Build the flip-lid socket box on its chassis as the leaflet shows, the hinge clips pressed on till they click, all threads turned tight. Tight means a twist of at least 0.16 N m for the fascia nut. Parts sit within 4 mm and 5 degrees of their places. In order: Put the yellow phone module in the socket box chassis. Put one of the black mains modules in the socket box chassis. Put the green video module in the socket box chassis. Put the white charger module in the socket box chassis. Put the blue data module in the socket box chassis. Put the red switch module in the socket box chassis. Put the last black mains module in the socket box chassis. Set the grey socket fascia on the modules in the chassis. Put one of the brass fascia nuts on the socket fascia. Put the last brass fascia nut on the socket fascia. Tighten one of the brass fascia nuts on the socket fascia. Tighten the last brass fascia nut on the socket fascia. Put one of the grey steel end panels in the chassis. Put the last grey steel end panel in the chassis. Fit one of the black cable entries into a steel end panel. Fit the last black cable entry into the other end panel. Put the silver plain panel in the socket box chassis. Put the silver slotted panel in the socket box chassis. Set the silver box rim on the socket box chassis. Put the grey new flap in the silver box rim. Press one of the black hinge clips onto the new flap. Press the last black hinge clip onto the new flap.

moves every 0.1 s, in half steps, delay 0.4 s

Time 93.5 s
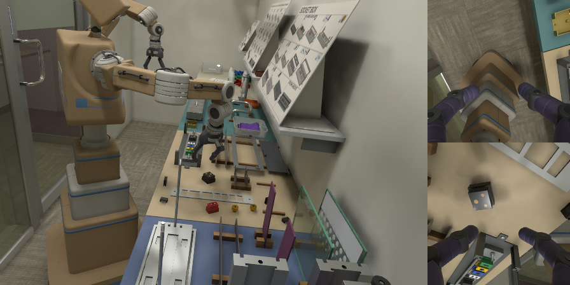C524 R508633499487595528410500457047t500468646i500532646e477553447 L433589647500600500596500471045t500531646i500469646e380507665

R525516391
R521518403
R519518414
R515516436
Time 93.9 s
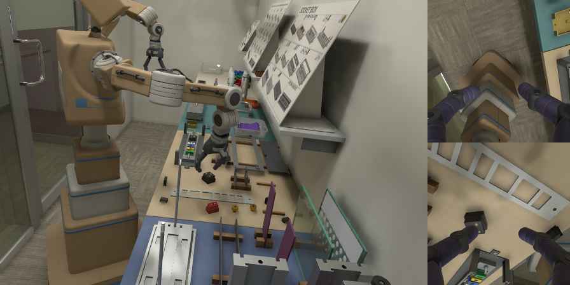C524 R513635482486595528411500455047t500468646i500532646e474553444 L433589647500600500596500471045t500531646i500469646e380507665

R511516452
R507520463
R505522470
R501514482
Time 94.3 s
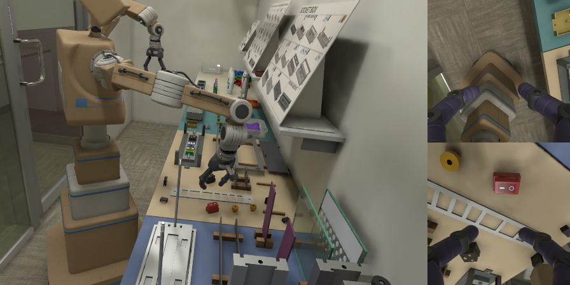C524 R518639461486595529411500455047t500468646i500532646e477554447 L433589647500600500596500471045t500531646i500469646e380507666

hold
hold
hold
hold
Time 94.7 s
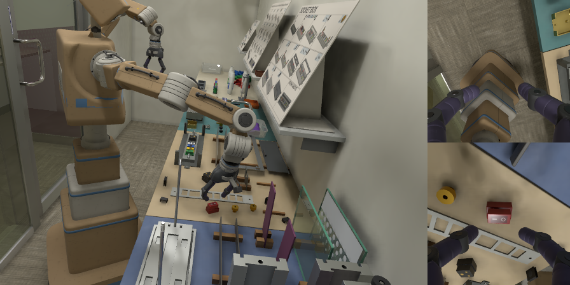C524 R520643452486595528411500455047t500468646i500532646e482558453 L433589647500600500596500471045t500531646i500469646e380507666

hold
R495496504
hold
hold
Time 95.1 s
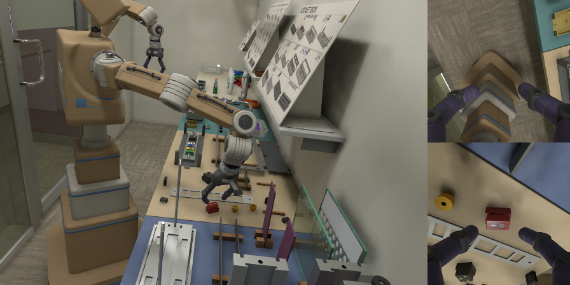C524 R520644451486595528411500455047t500468646i500532646e482558453 L433589647500600500596500471045t500531646i500469646e380507666

hold
R494506507
R493516509
R493524509
R493528509
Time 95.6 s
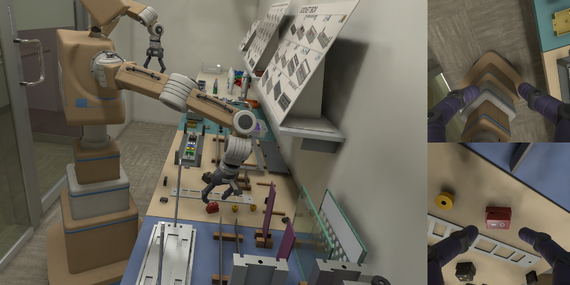C524 R520644452486595528411500455047t500468646i500532646e482558453 L433589647500600500596500471045t500531646i500469646e380507666

R494524511
R493518509
R493508505
hold
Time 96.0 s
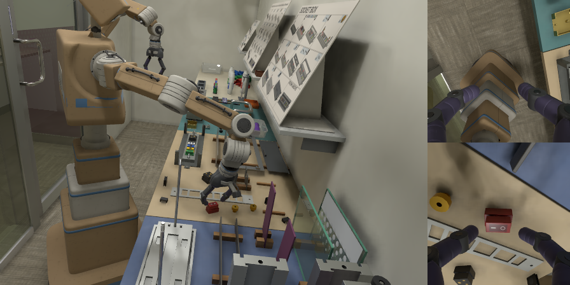C524 R520648453486595527411500455047t500468646i500532646e481559452 L433589647500600500596500471045t500531646i500469646e380507666

hold
Rt500505500i500495500
Rt500511500i500488500
Rt500511500
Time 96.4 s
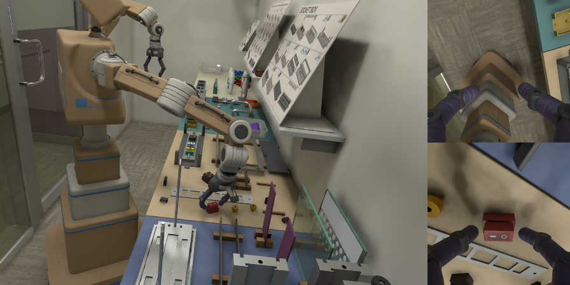C524 R519653454486595527411500455047t500468646i500532646e480561452 L433589647500600500596500471045t500531646i500469646e380507666

Rt500501500i500498500
Rt500505498i500491497
Rt500512496i500482493
Rt500516494i500477491
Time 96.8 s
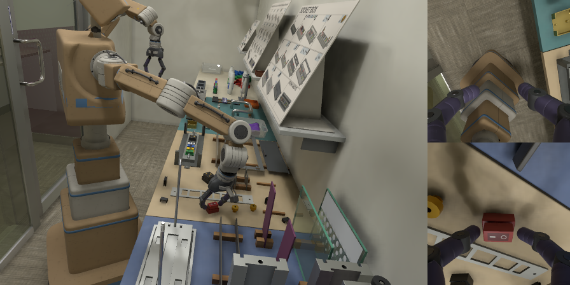C524 R519653454486595528411500455039t500472646i500528646e480561451 L433589647500600500596500471045t500531646i500469646e380507666

Rt500515495
Rt500515495i500478492
hold
hold
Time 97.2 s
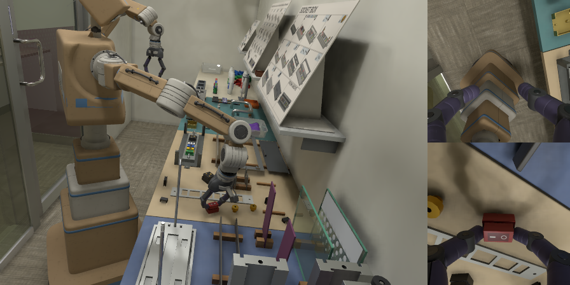C524 R519652454486595528411500455029t500476645i500522646e480561451 L433589647500600500596500471045t500531646i500469646e380507666

R496480502
R496462506
R494442517
R490430534
R485430560
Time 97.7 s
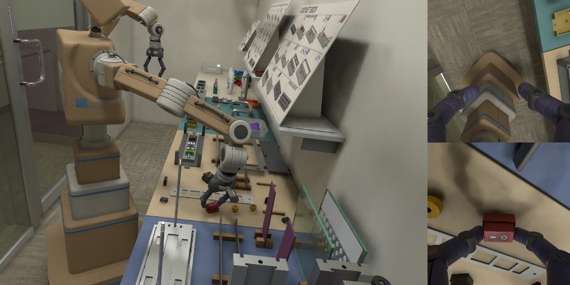C524 R519653454486595528411500455028t500477645i500522646e480561451 L433589647500600500596500471045t500531646i500469646e380507666

R480438584
R478448600
R478460606
R480470610501502502500e512486513
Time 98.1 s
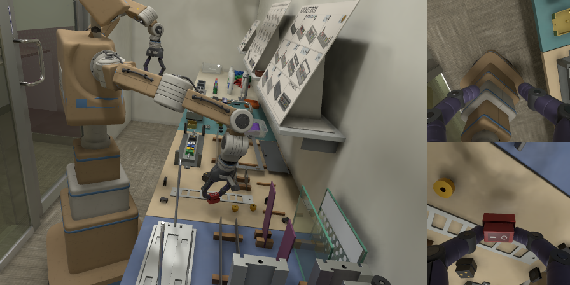C524 R518642458487595527411500455028t500477645i500522646e477556448 L433589647500600500596500471045t500531646i500469646e380507666

R479476612503504501500e516486517
R478482610503510501500e519486525
R475486609501514502500e523490525
R476488600501516502500
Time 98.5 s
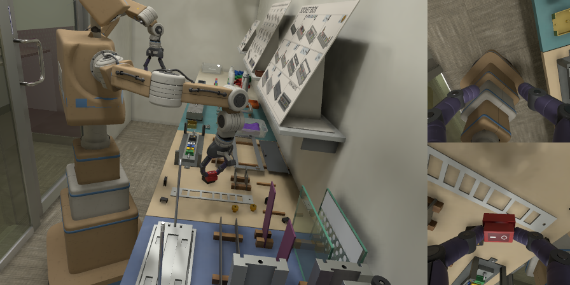C524 R515632477487595527411500455028t500477645i500522646e474553445 L432589647500600500596500471045t500531646i500469646e380507666

R480492590502516499500
R484494571502514499500
R486496555503512501500
R487496557503512501500
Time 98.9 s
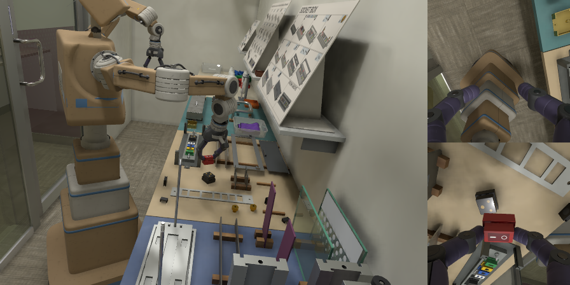C524 R511628499488596527408500461028t500477645i500522646e478551449 L433589647500600500596500471045t500531646i500469646e380507665

R485496571502514499500
R483496587500516500500
R481498592500518500500
R481500581502518499500e525492557
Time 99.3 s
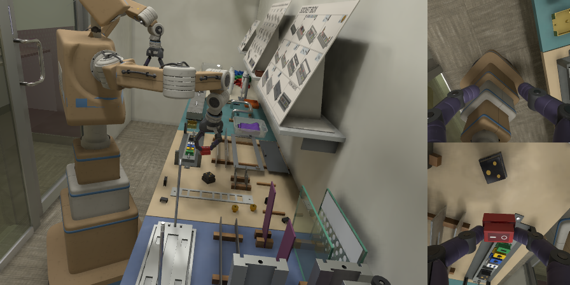C524 R508627515491596528404500470028t500477645i500522646e482550454 L433589647500600500596500471045t500531646i500469646e380507665

R483500565502514499500
R487498557502512499500
R487500557502512499500
R485502571502514499500
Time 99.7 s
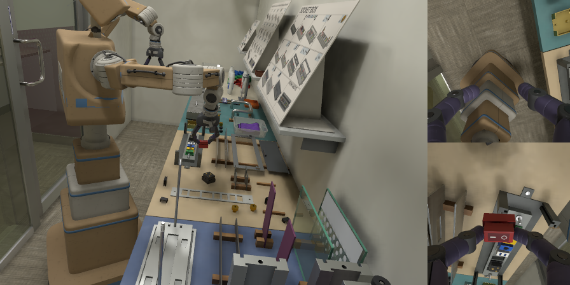C524 R506627532494596529402500481028t500477645i500522646e487549464 L433589647500600500596500471045t500531646i500469646e380507665

R483504591502516499500
R479508603500516500500
R478510606500512500500
R477512609502508499500
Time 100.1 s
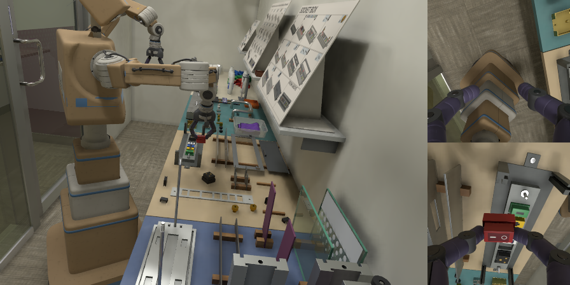C524 R503628545497595530400500491028t500477645i500522646e491548473 L432589647500600500596500471045t500531646i500469646e380506666

R477516604
R479520603e488510604
R481524598
R486522581
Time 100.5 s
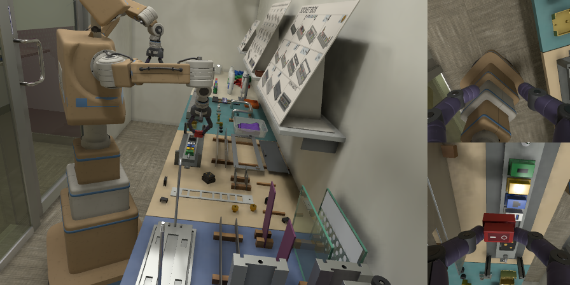C524 R500630566500595530400500502028t500477645i500522646e495550493 L433589647500600500596500471045t500531646i500469646e380506665

R486520562
R489524548
R493526537
R494528528
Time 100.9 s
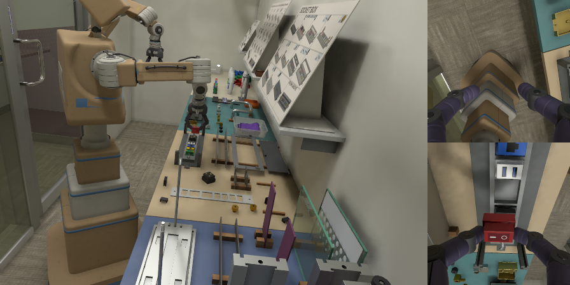C524 R496635588500595530400499503028t500477645i500522646e492552515 L432589647500600500596500471045t500531646i500469646e380507665

R495528524
R496518512
hold
R498498496
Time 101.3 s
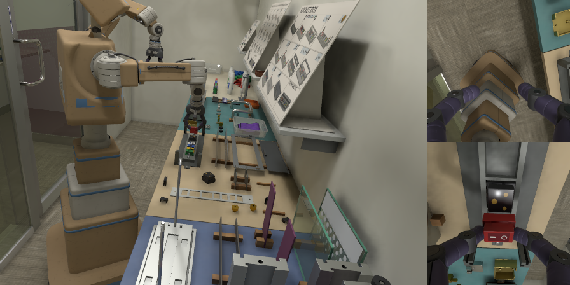C524 R494641599501595530400500503028t500477645i500522646e488556527 L432589647500600500596500471045t500531646i500469646e380507665

hold
hold
hold
R500496496
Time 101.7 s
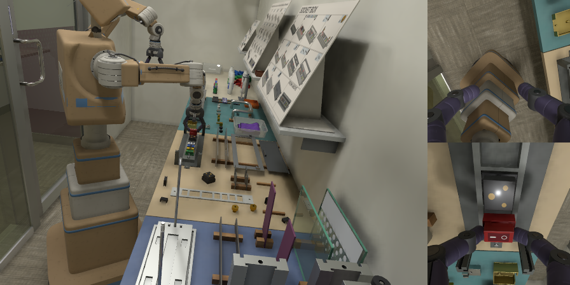C524 R494645603501595530400500503028t500477645i500522646e486559531 L432589647500600500596500471045t500531646i500469646e380507665

R501498493
hold
hold
R498498496
R498504496498500501500
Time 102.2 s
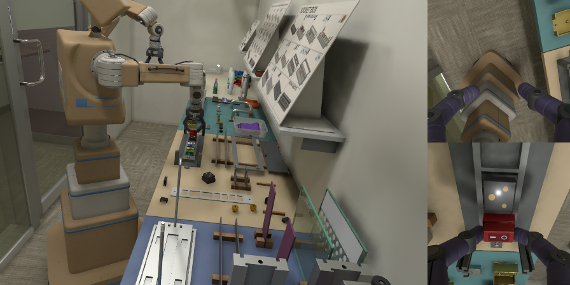C524 R494645603501595531400500503028t500477645i500522646e486559530 L432589647500600500596499471045t500531646i500469646e380507665

R500512496
R499514498498502501500
R499514498
R499514498
R498516496
